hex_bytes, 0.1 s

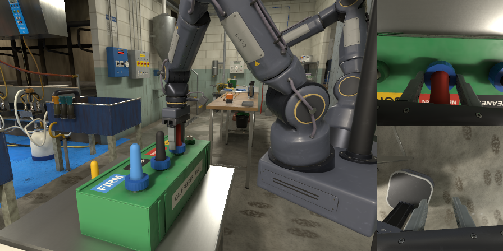R 368 125 1088, 0 100 0, 48 0 88, 42. L -37 229 711, 0 100 0, -40 0 -92, 53. Base. Camera 382, 0 23 97, 100 0 0

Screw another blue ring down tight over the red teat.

8008008008008008009E4800800800800800800682800800800
